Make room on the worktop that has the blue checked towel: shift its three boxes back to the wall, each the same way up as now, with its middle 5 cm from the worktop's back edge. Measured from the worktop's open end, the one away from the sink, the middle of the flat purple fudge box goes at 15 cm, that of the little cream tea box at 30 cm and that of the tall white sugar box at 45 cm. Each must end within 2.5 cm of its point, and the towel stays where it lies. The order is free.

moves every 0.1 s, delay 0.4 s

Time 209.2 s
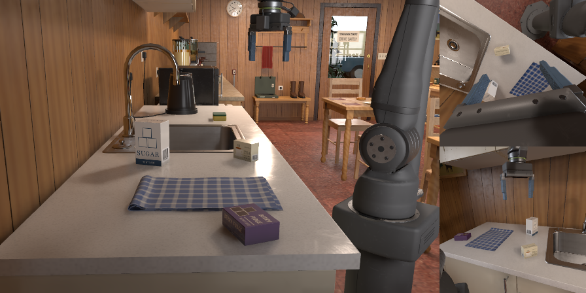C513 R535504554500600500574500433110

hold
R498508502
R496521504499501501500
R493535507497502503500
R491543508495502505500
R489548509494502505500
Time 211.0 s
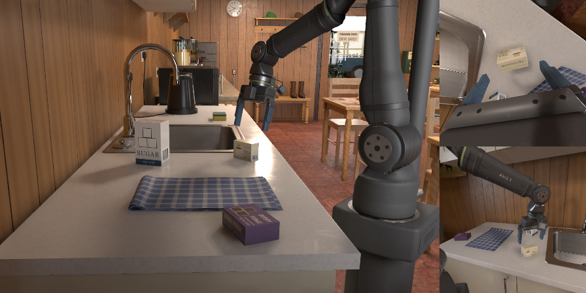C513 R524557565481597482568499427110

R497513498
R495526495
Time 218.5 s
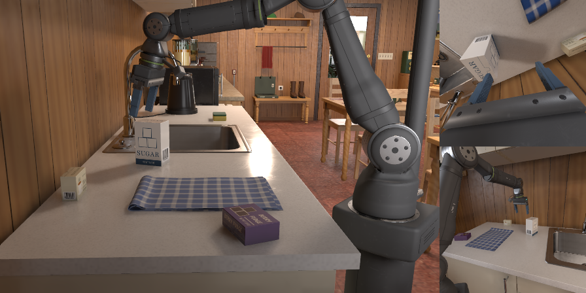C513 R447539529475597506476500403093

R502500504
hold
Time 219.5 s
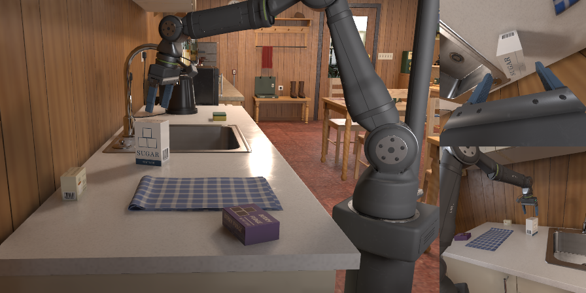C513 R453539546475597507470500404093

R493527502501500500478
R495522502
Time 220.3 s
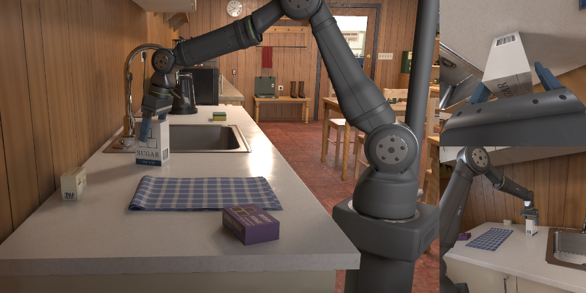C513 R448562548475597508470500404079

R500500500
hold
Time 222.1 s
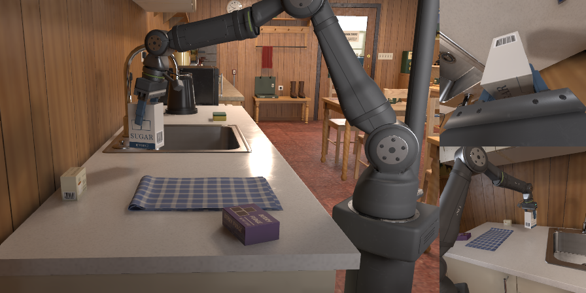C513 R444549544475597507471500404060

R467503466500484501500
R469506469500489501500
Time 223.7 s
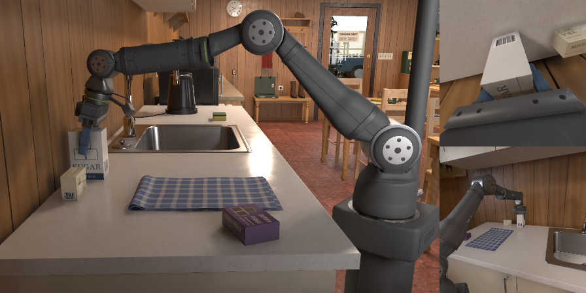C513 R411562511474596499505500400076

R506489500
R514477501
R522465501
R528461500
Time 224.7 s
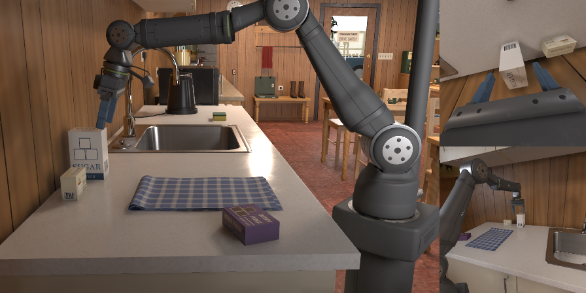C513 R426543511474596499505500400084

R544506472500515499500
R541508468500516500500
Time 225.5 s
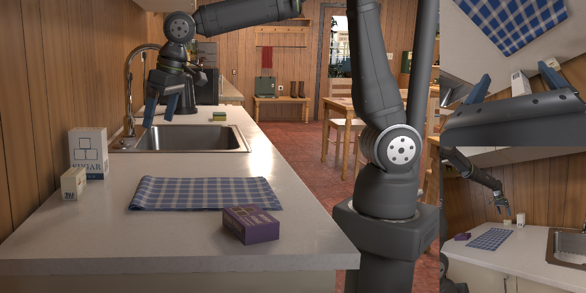C513 R464542492475596509466500406104

R530513458500515499500
R530513459499516500500
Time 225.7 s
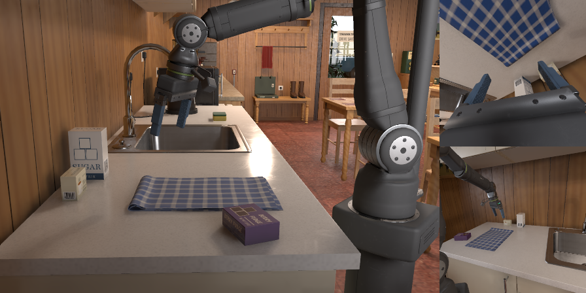C513 R471544484477597512455500411104

R531513458499516500500
R531512459500515500500
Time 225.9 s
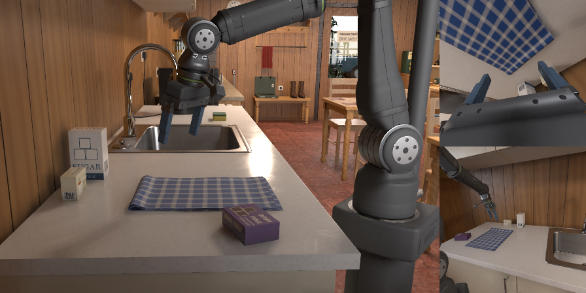C513 R478547475478596515445500417104

R531513458500516499500
R531513458499516499500
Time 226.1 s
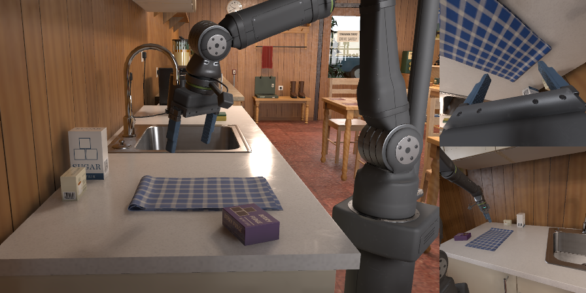C513 R484550466480596517436500423104

R530513459499515500500
R531513458500515500500
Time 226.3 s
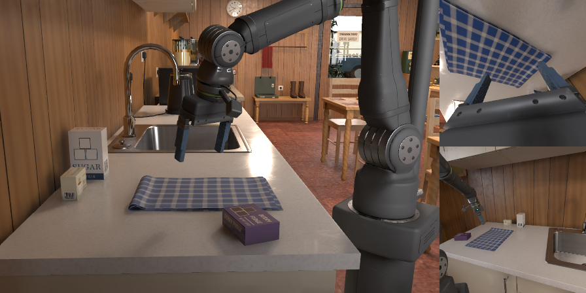C513 R491553457482596519427500431104

R529513461500512500500
R526512463499509500500
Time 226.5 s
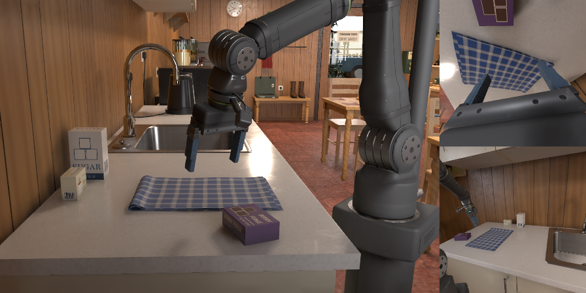C513 R498555448485596521419500441104

R520509472
R513505482499502499500
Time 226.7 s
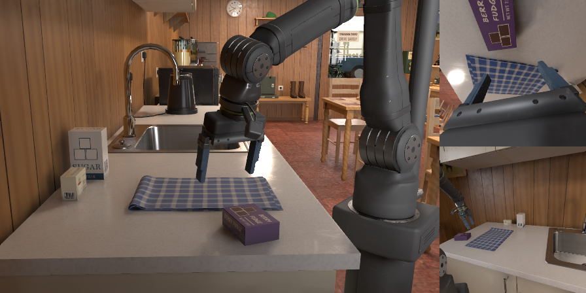C513 R505558439487596523413500450104

R507503491
hold
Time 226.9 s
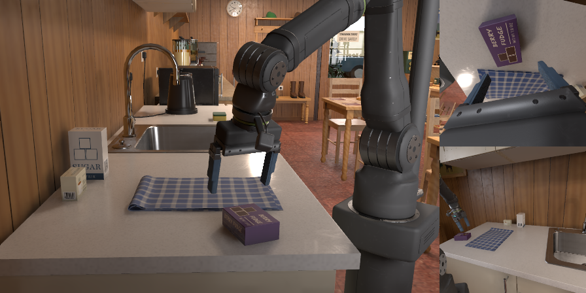C513 R511561431488596524409500458104

R500500500
hold
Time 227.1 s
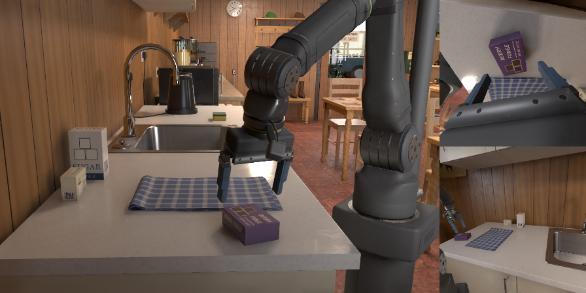C513 R515563426489596524408500460104

R499501500
R498511503
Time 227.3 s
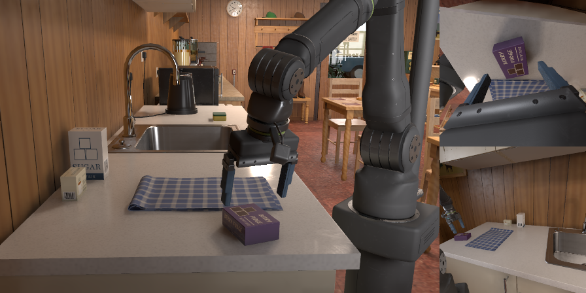C513 R516563424490597524408500461104

R498521505
R497526506
R497526506500500500478
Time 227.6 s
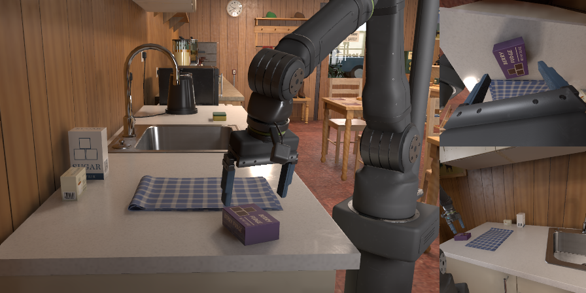C513 R516563424490597524408500461104

R497523506
R498516504
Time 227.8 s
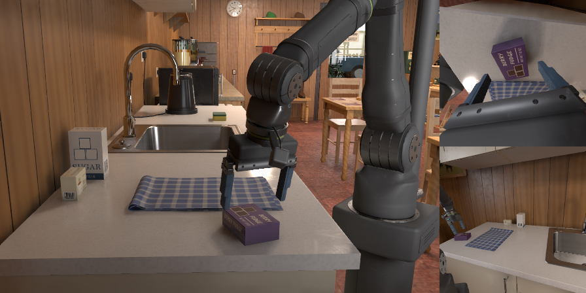C513 R516566425490597524408500461104

R499509502
hold
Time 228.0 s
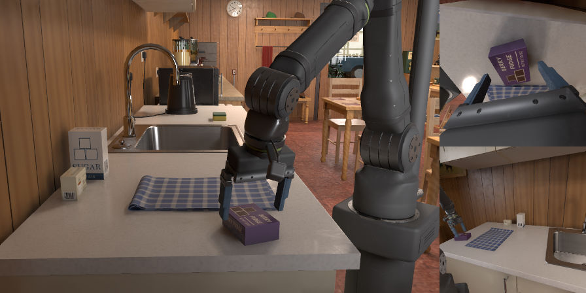C513 R515572426490597524408500461104

R500500500
R500500500500500500485
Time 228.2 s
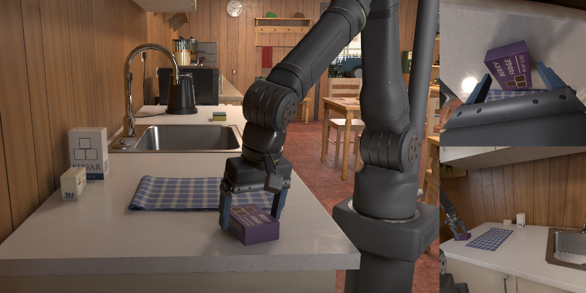C513 R514576427490597524408500461087

hold
R500498500
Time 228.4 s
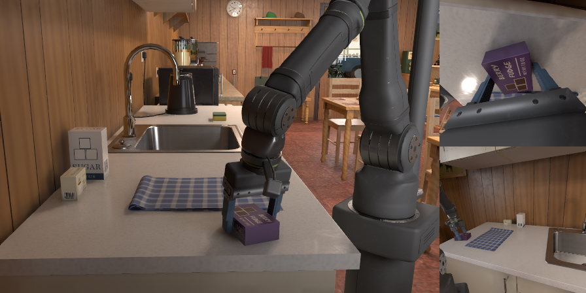C513 R514578427490597524408500461082

R499490500
R498480500500500500496
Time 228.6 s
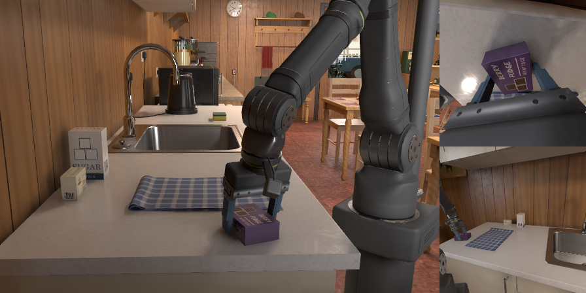C513 R514578427490597524408500461072

R495475500
R493476501
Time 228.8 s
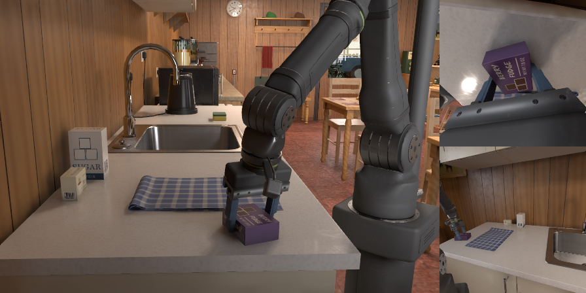C513 R514578427490597524408500461069

R490478501
R489483501
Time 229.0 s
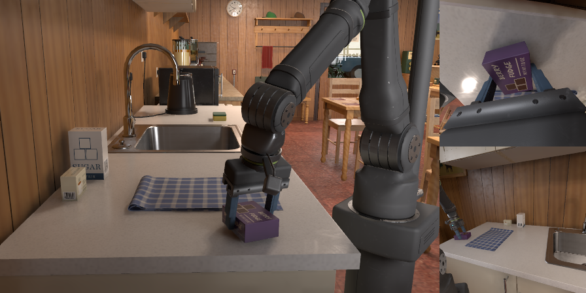C513 R514575427490597524408500461069

R492491501
R497497501
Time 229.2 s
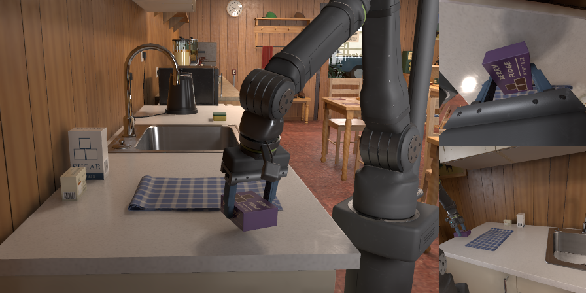C513 R513570427490597523408500461069

hold
hold
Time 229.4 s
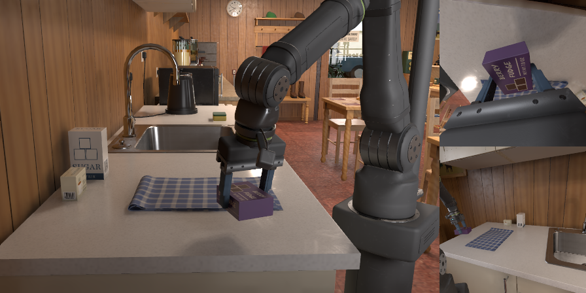C513 R511565428490597523408500461069

R486499501500497500500
R472499503500493500500
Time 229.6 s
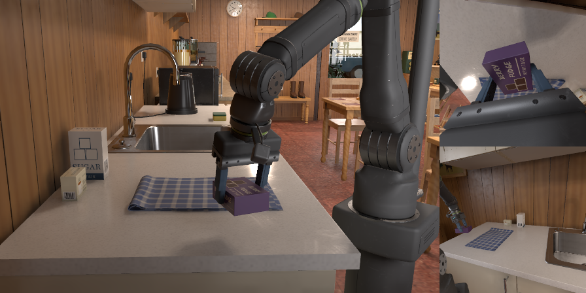C513 R509564428490597523408500461069

R466500504500488500500
R465500503500484501500
R464499503500482501500
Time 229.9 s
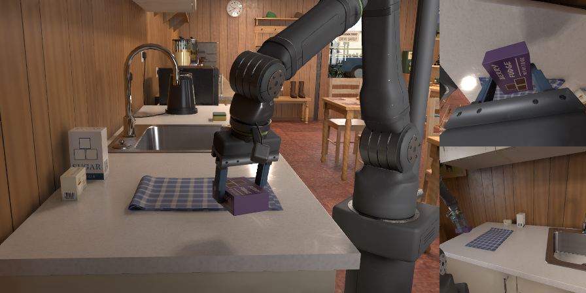C513 R509564428490597524408500461069

R465499503500482500500
R466499503500482500500
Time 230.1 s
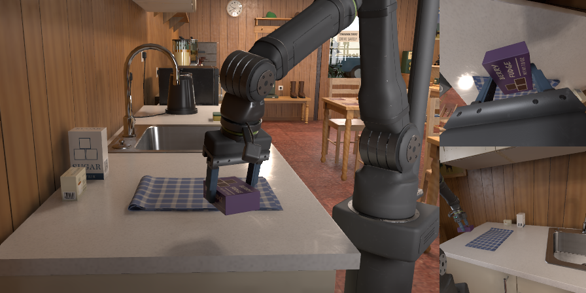C513 R503564429489597523410500456069

R466500503500482501500
R466499503500482501500
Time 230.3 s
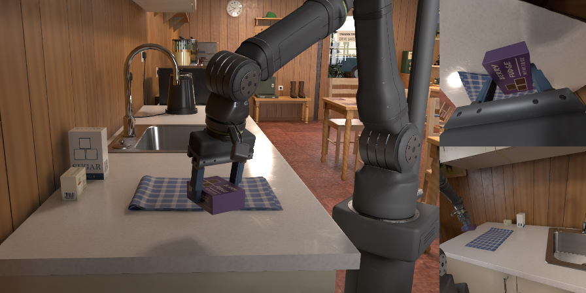C513 R496564429486597522416500446069

R465499503500481500500
R465499503500482500500
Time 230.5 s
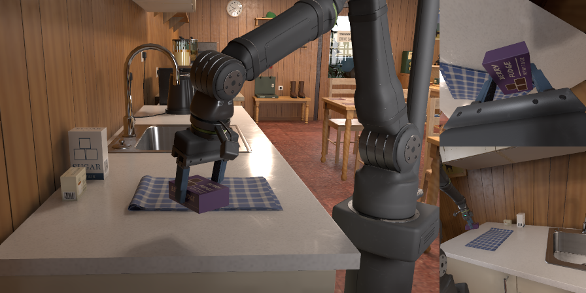C513 R488564430484597519424500435069

R465500503500482500500
R465500503500481500500
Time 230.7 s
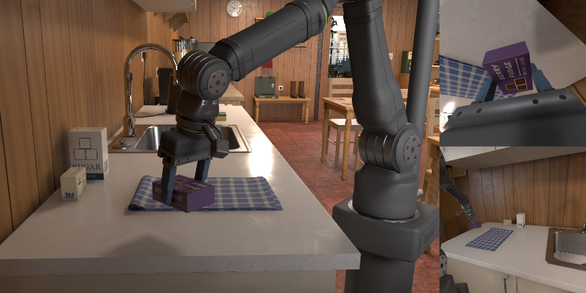C513 R481564431481597517434500425069

R466499503500481501500
R466499503500482501500
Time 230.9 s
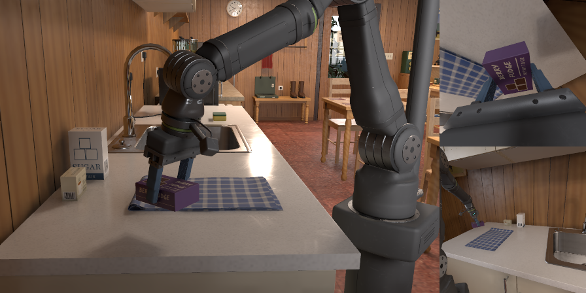C513 R473564431479597514445500417069

R466499503500482500500
R466501503500482500500
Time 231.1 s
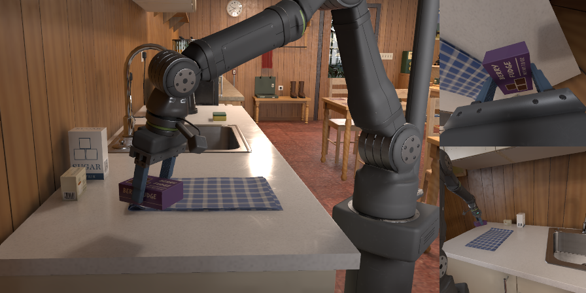C513 R465564432477597511457500410069

R465501503500483501500
R459504504500486501500
